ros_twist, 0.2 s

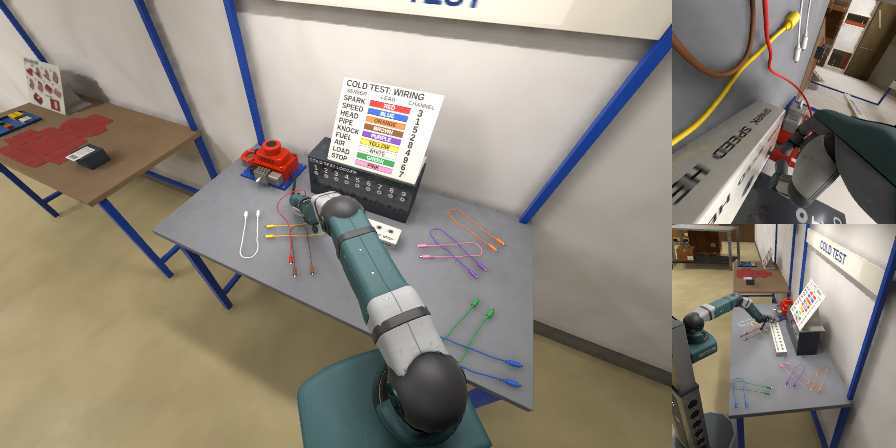R 862 61 65, 74 -50 -45, 56 83 -1, 2, tips 17 34 106, 18 57 109, 6 45 63. Base. Head -15 49. Camera 14 153 856, 64 -17 -75, -26 -97 0

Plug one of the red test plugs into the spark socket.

twist: {linear: {x: -0.001, y: 0.000, z: -0.017}, angular: {x: 0.00, y: 0.00, z: 0.00}}
gripper: {position: 0.000}
thumb: {thumb_x: 0.000, thumb_y: 0.005, thumb_z: -0.005}
index: {index_x: 0.000, index_y: -0.002, index_z: -0.005}
middle: {middle_x: 0.000, middle_y: 0.000, middle_z: 0.000}
cmd_vel: {linear: {x: 0.000, y: 0.000}, angular: {z: 0.00}}
head: {pan: 0.00, tilt: 0.00}
